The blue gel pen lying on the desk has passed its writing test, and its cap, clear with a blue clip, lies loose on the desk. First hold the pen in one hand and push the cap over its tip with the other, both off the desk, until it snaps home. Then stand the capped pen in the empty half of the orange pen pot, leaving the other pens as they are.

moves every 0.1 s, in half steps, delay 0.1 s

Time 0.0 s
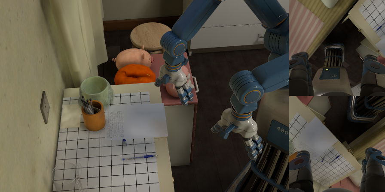C545 R516753511500600500576500434115t500428616i515570617m485570617e571652540 L560733435500600500424500566115t500572616i515429617m485429617e633661456

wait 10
Le496498509
Le493496525
Le489498534
Le488500537
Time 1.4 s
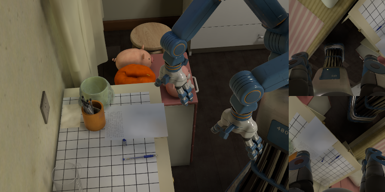C545 R516753511500600500576500434115t500428616i515570617m485570617e571652540 L560733435500600500424500565115t500572616i515429617m485429617e631661460

Le486500537
Le486502537
Le485506535
Le485508535
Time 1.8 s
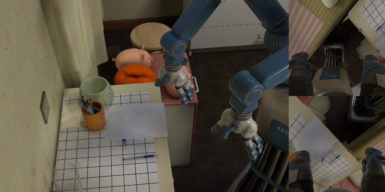C545 R516753511500600500576500434115t500428616i515570617m485570617e571652540 L560733435500600500424500566115t500572616i515429617m485429617e628662468

R500498500500502500500t500501500i500497500m500497500 L501500502t500498500i500503500m500503500e485508535
R499502496500512500500t500508500i500492500m500492500 L499502504497508505500t500492500i500509500m500509500e495500526
R496506493500524500500t500512500i500488500m500488500 L498506509496516507500t500488500i500512500m500512500
R490508488500540500500t500511499i500489499m500489499 L495510512495524512500t500489500i500511500m500511500
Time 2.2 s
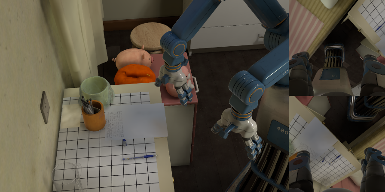C545 R516753510500600500571500430110t500432617i515565618m485565618e570652539 L560733435498600499427499569110t500568616i515435618m485435618e627662474

R487510485501552502500t500510499i500490499m500490499 L492514517492532517500t500489499i500511499m500511499
R487514485501556502500t500511499i500489499m500489499 L493516519491534519500t500489500i500511500m500511500
R487512485500556500500t500512500i500488499m500488499 L495516518491534519500t500489500i500511500m500511500
R487512483500556500500t500512498i500488497m500488497 L495514518490534517500t500488500i500512500m500512500
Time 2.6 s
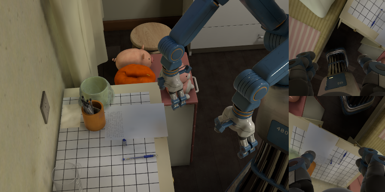C545 R514756508499600501543501410088t500443616i515554617m485554617e569654535 L559736438487599496443496582087t500556616i515446617m485446617e631658475

R487512483501556502500t500512495i500487495m500487495 L493514519488532518500t500489500i500512500m500512500
R487512485501556502500t500512493i500486493m500486493 L493516519487532520500t500489500i500512500m500512500
R489512482500556500500t500512493i500487494m500487494 L494516516485532521500t500488500i500512500m500512500
R489512482500556500500t500512496i500488497m500488497 L494514516485530521500t500488500i500512500m500512500
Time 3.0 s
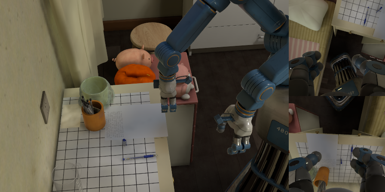C545 R511758504499600501501501400059t500458612i515540613m485540613e566657530 L557740443471595493467497594063t500544616i515458618m485458618e636653475

R487514485501556502500t500512498i500489499m500489499 L494514516485528519500t500488500i500513500m500513500
R487514483501556502500t500511499i500488499m500488499 L494514516483528519500t500495499i500503499m500503499
R487512483501556502500t500513499i500488499m500488499 L495514518481528522500t500491497i500507498m500507498
R487512485501554502500t500502499i500498499m500498499 L494514516479526522500t500495500i500505500m500505500
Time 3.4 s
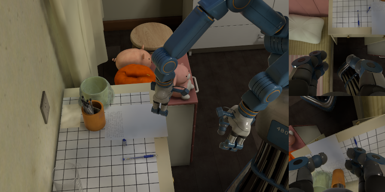C545 R507762499500600502453502412031t500472608i515525610m485525610e564661521 L555744447453587489492508599039t500531616i515470617m485470617e641650472

R487512485501556502500t500506497i500495498m500495498 L494514514479526522500t500496499i500504499m500504499
R487512483500556500500t500503500i500496500m500496500 L494514516479524522500t500491496i500508497m500508497
R489512482500556500500t500503499i500497499m500497499 L494516516477524521500t500500501i500501500m500501500
R489514482501556502500t500506497i500495498m500495498 L494516516475524522500t500496499i500504499m500504499
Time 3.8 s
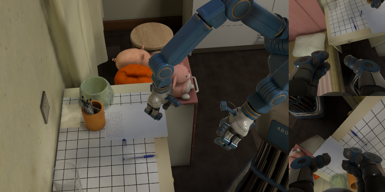C545 R504765496500600503420502439019t500478607i515520609m485520609e563665515 L554747450436576486508525597026t500524614i515476616m485476616e641651468

R487514483501556502500t500503501i500498500m500498500e498520463 L493516519475522522500t500503502i500498502m500498502
R485512485501556502500t500502499i500498499m500498499 L494514516474520520500t500499500i500501500m500501500
R487512485501556502500t500499502i500500501m500500501 L494514516472520520500t500495498i500504499m500504499
R487512485501556502500t500501500i500499500m500499500 L494516516471518521500t500501501i500499501m500499501
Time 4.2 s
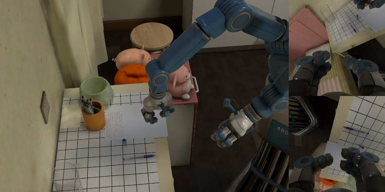C545 R501768492500600503402501479014t500481606i515517608m485517608e562670508 L552751454423562484519546587026t500524615i515476617m485476617e637654469

R487512483501556504500t500504498i500497499m500497499 L492516517471516521500
R487512483501554504500t500500501i500500501m500500501 L492514517471516521500t500504502
R487512485499554502500t500502500i500499500m500499500 L494516514470516519500
R487512485499556502500t500498502i500501501m500501501 L494516514468514519500e457540539
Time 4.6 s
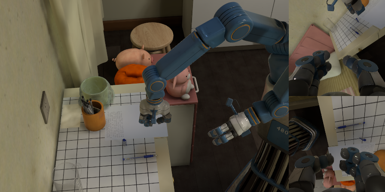C545 R499771488500600504402499522011t500483606i515516608m485516608e562675502 L551754457412545483520567571027t500525616i515476617m485476617e628660474

R487514483501556502500i500501501m500501501 L493516519466512518500
R489514482501556502500 L493516519466510518500
R489512482501556504500 L492516517466510518500
R487512483501556504500 L492516517465510516500
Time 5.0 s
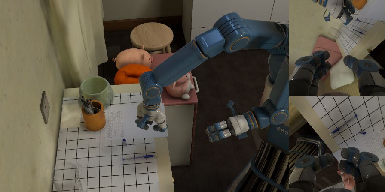C545 R496773485500600504418497557013t500481608i515517609m485517609e561680498 L549758460406530482517583552028t500526616i515475618m485475618e621667482

R487512485499556502500 L492516517465508514500
R487512485499556502500 L493516519465506514500
R487512485501556502500 L493518519465506514500
R489512484501552502500 L492516517466504514500e478554541
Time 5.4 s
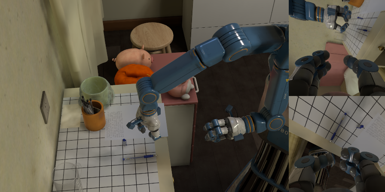C545 R493776481499600504450496586014t500481608i515517609m485517609e561686493 L548761464403514482509596527028t500526616i515475618m485475618e614679490

R490510486501544504500 L496514514470504511500e484550538
R491508490501534502500 L497510511476504509500e488534518
R494506493501524502500 L498506509483502507500e492522502
R497504497501514502500 L499504504
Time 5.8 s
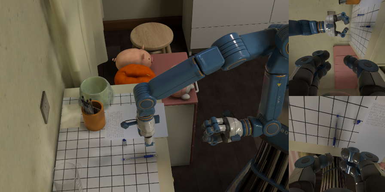C545 R490779478500600505484495599014t500481608i515517609m485517609e560693490 L546765467401501484501600502028t500526616i515475618m485475618e610691497

L501502502498500501500
hold
L500498500
hold
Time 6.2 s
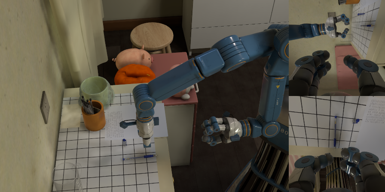C545 R490779477499600505488494599014t500481608i515517609m485517609e560693490 L546765468401500484500600500028t500526616i515475618m485475618e610691497

hold
R502502499 L500504500
R502516499e501518498 L500518500e499518498
R500534500e501538498 L500534500e500534500
R501546502e499546498 L500544500e500544500
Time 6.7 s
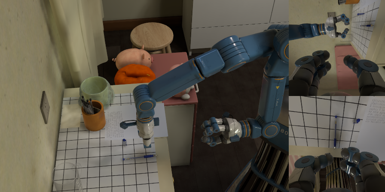C545 R491782477499600505488494599014t500481608i515517609m485517609e560698490 L546768468401500484500600500028t500526616i515475618m485475618e609695497

R500546500e498544501 L500544500e498546499
R502542499e498542501 L502542501e498542499
R500530500e502534499 L502530501e502532501
Re502518499 L500514500
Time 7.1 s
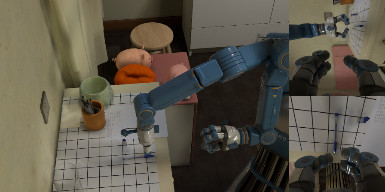C545 R490792477499600506488494599014t500481608i515517609m485517609e560707490 L546778468401500484500600500028t500526616i515475618m485475618e609704497

hold
hold
hold
hold
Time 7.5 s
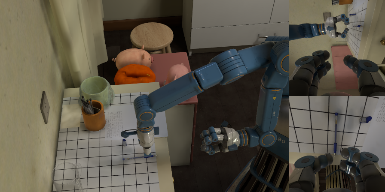C545 R490792477499600505488494599014t500481608i515517609m485517609e560707490 L546779468401500484500600500028t500526616i515475618m485475618e609705497

R502512501
R502524501
R500534500
R500536500
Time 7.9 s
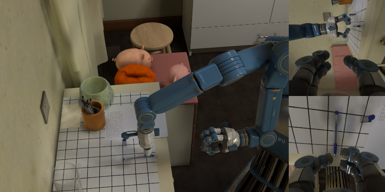C545 R491796477499600505488494599014t500481608i515517609m485517609e559710489 L546779468401500484500600500028t500526616i515475618m485475618e609705497

R500534500
R502532499
R500526500
R501520502
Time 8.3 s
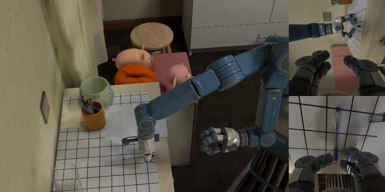C545 R491803477499600506488494599014t500481608i515517609m485517609e558713489 L546779468401500484500600500028t500526616i515475618m485475618e609705497

R501516502
R500510500
R500504500
hold
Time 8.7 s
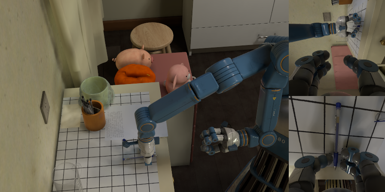C545 R490807477499600505488494599014t500481608i515517609m485517609e557716489 L546779468401500484500600500028t500526616i515475618m485475618e609705497

hold
hold
R500498500
R500496500
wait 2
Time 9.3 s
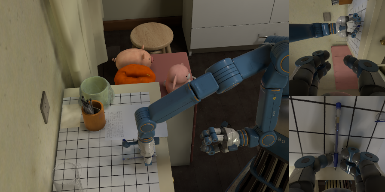C545 R490807477499600505488495599014t500481608i515517609m485517609e557716489 L546779468401500484500600500028t500526616i515475618m485475618e609705497

hold
Rt500505500i500495500m500495500
hold
Rt500505500i500494501m500494501
Rt500505500i500494502m500494502
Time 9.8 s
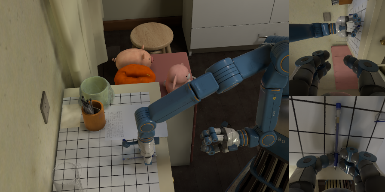C545 R490807477499600505488494599006t500485608i515513610m485513610e557716489 L546779468401500484500600500028t500526616i515475618m485475618e609705497

Rt500505500i500494501m500494501
Rt500505500i500494500m500494500
Rt500501499i500499499m500499499
Rt500502497i500498497m500498497
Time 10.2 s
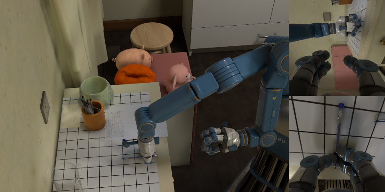C545 R490807477499600505488494599000t500488609i515510612m485510612e558716489 L546779468401500484500600500028t500526616i515475618m485475618e609705497

hold
Rt500503498i500496499m500496499
hold
R500496500i500496499
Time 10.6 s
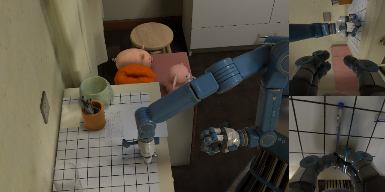C545 R490807477499600505488494599000t500488607i515509612m485509611e557716489 L546779468401500484500600500028t500526616i515475618m485475618e609705497

R500494500t500503498i500496498m500496498
R500490500t500504497
R502484501
R502480501t500505496i500496497m500496497
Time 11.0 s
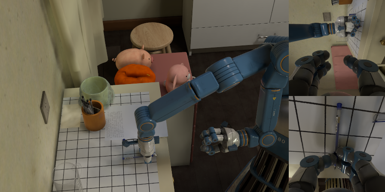C545 R490805477499600505488495599000t500488608i515509612m485509612e558715489 L546779468401500484500600500028t500526616i515475618m485475618e609705497

R500474500
R500462500499498498500
R500444500499496498500
R502442499500486500500
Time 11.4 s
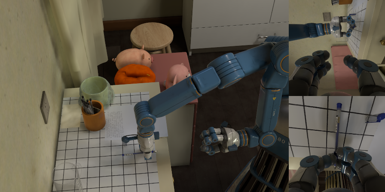C545 R490796477500600505487495599000t500488608i515509612m485509612e559709490 L546779468401500484500600500028t500526616i515475618m485475618e609705497

R504458499500474500500e504462515
R502474499500466500500e496468524
R500484500500464500500e497478519
R504486499500464500500e501482512
